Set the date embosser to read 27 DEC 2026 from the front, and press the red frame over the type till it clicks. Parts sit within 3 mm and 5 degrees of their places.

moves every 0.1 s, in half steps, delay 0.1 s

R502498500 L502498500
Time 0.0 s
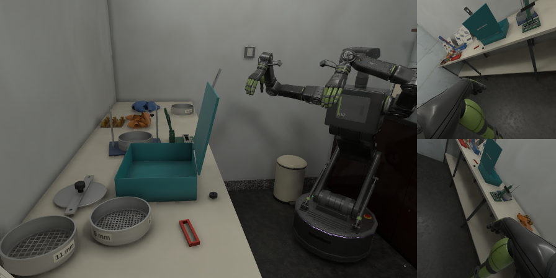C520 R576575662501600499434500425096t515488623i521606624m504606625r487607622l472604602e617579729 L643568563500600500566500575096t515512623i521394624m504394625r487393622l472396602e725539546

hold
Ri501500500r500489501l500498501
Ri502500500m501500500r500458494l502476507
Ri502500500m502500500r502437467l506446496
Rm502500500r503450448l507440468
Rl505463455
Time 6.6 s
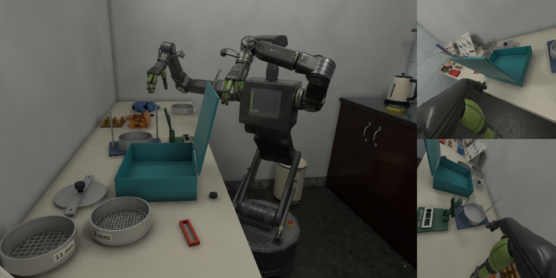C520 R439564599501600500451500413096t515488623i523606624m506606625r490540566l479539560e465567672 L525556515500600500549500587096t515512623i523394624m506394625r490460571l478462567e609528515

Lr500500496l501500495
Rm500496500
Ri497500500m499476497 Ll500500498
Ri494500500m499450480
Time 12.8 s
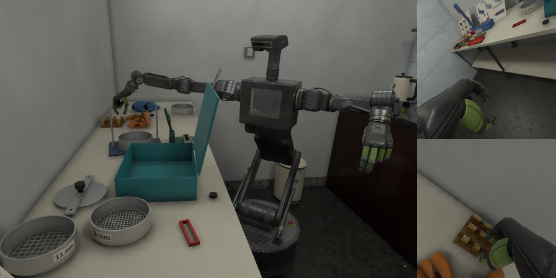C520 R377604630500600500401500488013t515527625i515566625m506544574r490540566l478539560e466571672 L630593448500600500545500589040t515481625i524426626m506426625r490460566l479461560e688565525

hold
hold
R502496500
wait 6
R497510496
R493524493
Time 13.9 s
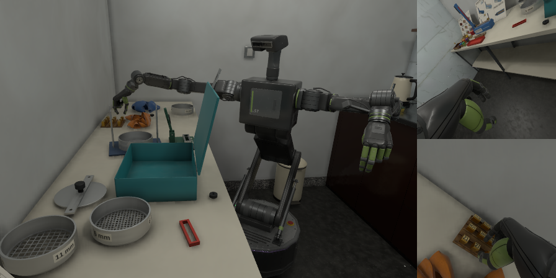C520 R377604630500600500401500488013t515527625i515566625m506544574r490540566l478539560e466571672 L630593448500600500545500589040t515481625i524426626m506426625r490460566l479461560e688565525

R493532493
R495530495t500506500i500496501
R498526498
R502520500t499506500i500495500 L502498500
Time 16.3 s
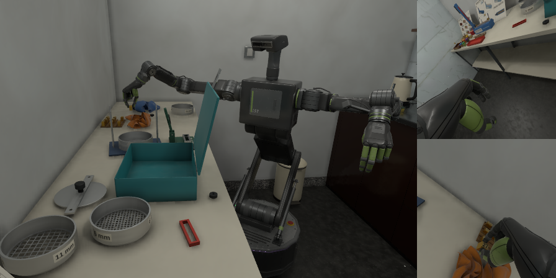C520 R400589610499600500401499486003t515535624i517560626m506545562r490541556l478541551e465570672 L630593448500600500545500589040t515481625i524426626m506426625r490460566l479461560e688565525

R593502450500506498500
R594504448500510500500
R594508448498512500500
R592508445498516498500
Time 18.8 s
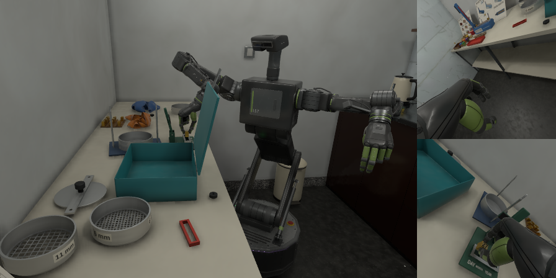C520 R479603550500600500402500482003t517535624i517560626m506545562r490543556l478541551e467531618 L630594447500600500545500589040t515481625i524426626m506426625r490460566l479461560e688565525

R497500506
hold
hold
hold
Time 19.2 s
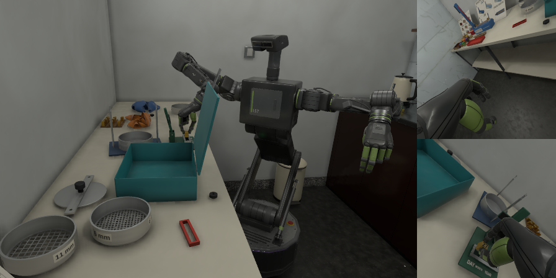C520 R479604550500600500402500482003t517535624i517560626m506545562r490543556l478541551e467531618 L630594447500600500545500589040t515481625i524426626m506426625r490460566l479461560e688565525

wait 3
R499500504
R501504506502498502500
R503508508
R503508506502498502500
R501508506502498502500
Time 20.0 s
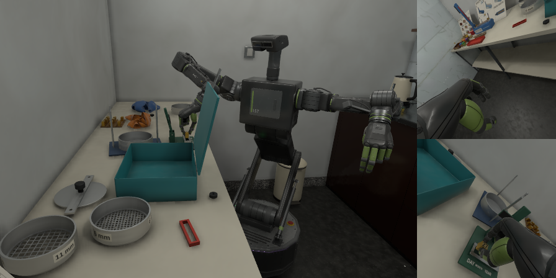C520 R479605551499600501402499481003t517535624i517560626m506545562r490543556l478541551e467531618 L630594447500600500545500589040t515481625i524426626m506426625r490460566l479461560e688565525

R501508506502498502500
R503508506502498502500
R503508506
R501508504
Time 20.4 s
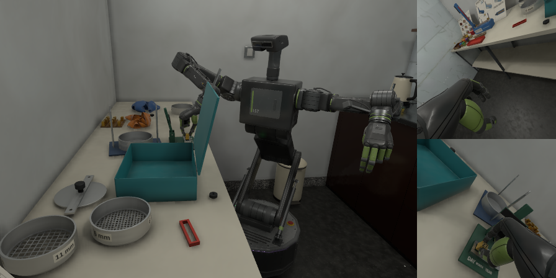C520 R480607552497600503402497480003t517535624i517560626m506545562r490543556l478541551e467531616 L630594447500600500545500589040t515481625i524426626m506426625r490460566l479461560e688565525

R499510504502500500500
R498510504
R498510502500500500500
R500510502
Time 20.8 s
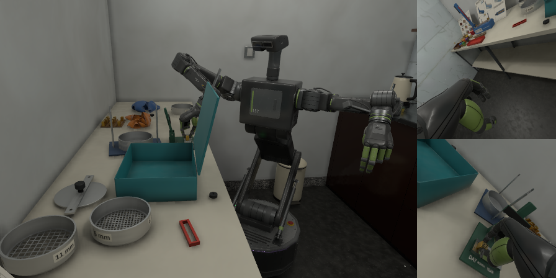C520 R480610552496600504402497480003t517535624i517560626m506545562r490543556l478541551e467532615 L630594447500600500545500589040t515481625i524426626m506426625r490460566l479461560e688565525

R499508504
R499504504
R500502502
hold
hold
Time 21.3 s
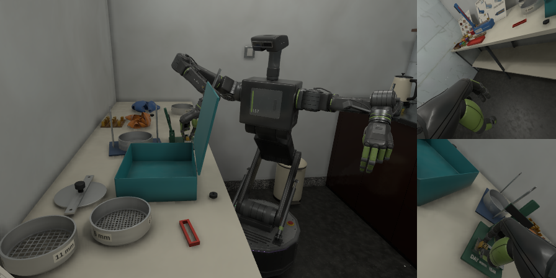C520 R480612552496600503402497480003t517535624i517560626m506545562r490543556l478541551e467533614 L630593447500600500545500589040t515481625i524426626m506426625r490460566l479461560e688565525

R498500502t501511497i501487496
R498498502t500503499i500496499
Rt500499500i500501500
R499494504
R499476504t500499500i500503500
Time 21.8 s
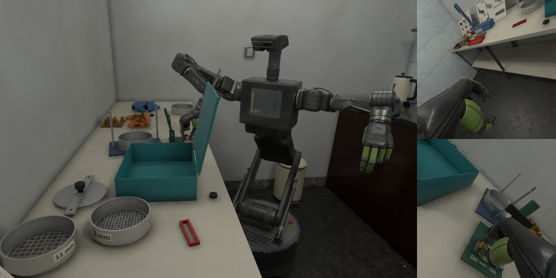C520 R480611552497600503402497480005t516533624i516561626m506545562r490543556l478541551e467532614 L630594447500600500545500589040t515481625i524426626m506426625r490460566l479461560e688565525

R499456508498504500500t500497500i500503500
R500452534498516502500m500499503r500498502l500499501
R500456564499524504500t499497500i499502500m500499506r500499504l500499503e499488542
R491462586499522504500m500500507r500497505l501497504e489500567
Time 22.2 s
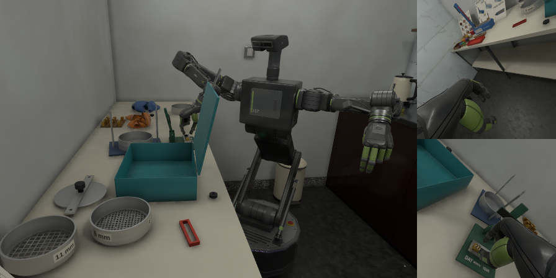C520 R480604555496600503401497485009t516530624i516564626m506545563r490542556l478541551e468529618 L630594447500600500545500589040t515481625i524426626m506426625r490460566l479461560e688565525

R475466596500516502500m500500506r500499506l501499505
R450470592499508504500m500501504
R427478579499498504500m500500502r500501503l500500502e486544625
R412484559501490504500m500500502r500500502l500500502
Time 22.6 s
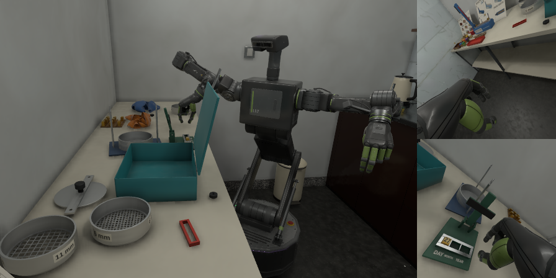C520 R474597574494600502400494497011t515529624i515565626m507544571r490540563l479539557e465532638 L630593448500600500545500589040t515481625i524426626m506426625r490460566l479461560e688565525

R404488544501484504500r500500502
R397492535501484504500m500500502l500500502
R393494530499484504500r500500501
R393494530499486504500
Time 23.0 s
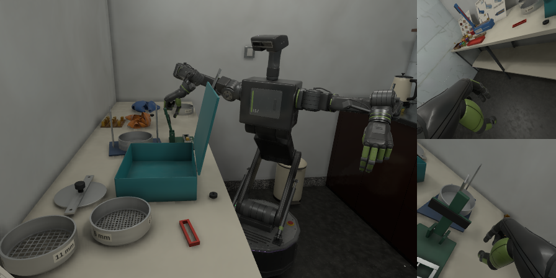C520 R451594585491600501401491485011t515529624i515565626m507544573r490540565l478539559e463556665 L630593448500600500545500589040t515481625i524426626m506426625r490460566l479461560e688565525

R395496533499492504500
R396496537499496504500
R396496541499498506500
R398494541499502506500
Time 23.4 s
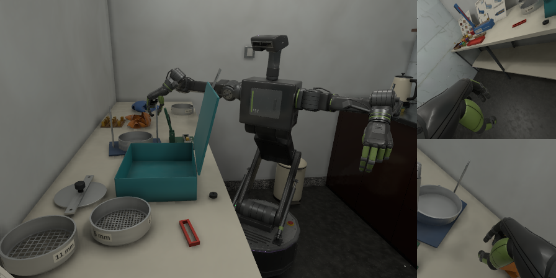C520 R431593590490599499403490479011t515529624i515565626m507544574r490540566l478539560e464571669 L630593448500600500545500589040t515481625i524426626m506426625r490460566l479461560e688565525

R398494541499504506500
R396496541499504506500
R396500539499506506500
R396502537499506506500
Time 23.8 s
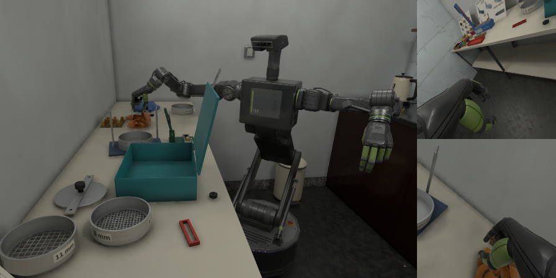C520 R409592599487599498403487481011t515529624i515565626m507544574r490540566l478539560e465577671 L630593448500600500545500589040t515481625i524426626m506426625r490460566l479461560e688565525

R397502535499504506500
R397506533499504506500
R397510533
R398516537499504504500e491436477
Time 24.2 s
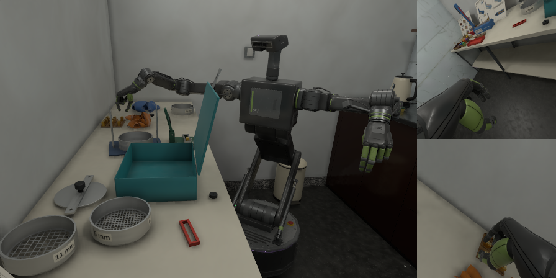C520 R386594607484599498403484484011t515529624i515565626m507544574r490540566l478539560e464571669 L630593448500600500545500589040t515481625i524426626m506426625r490460566l479461560e688565525

R400520537499504506500e489442462
R409526533497502506500e486450450
R424526528497502506500
R453530518499502506500
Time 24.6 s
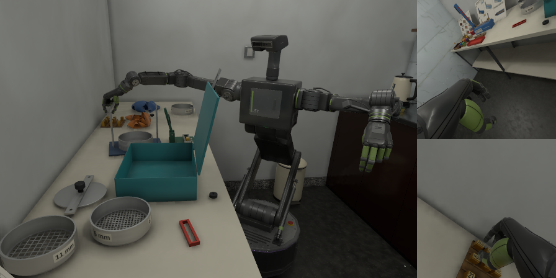C520 R365599615482598498402482487011t515529624i515565626m507544574r490540566l478539560e461558661 L630593448500600500545500589040t515481625i524426626m506426625r490460566l479461560e688565525

R479528505
R494516499499500504500
hold
hold
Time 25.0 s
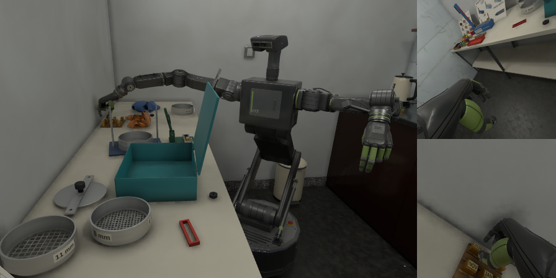C520 R358605617480598498403480488011t515529624i515565626m507544574r490540566l478539560e460557656 L630593448500600500545500589040t515481625i524426626m506426625r490460566l479461560e688565525

R502496500
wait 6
R502496498
R504496499
R504496499
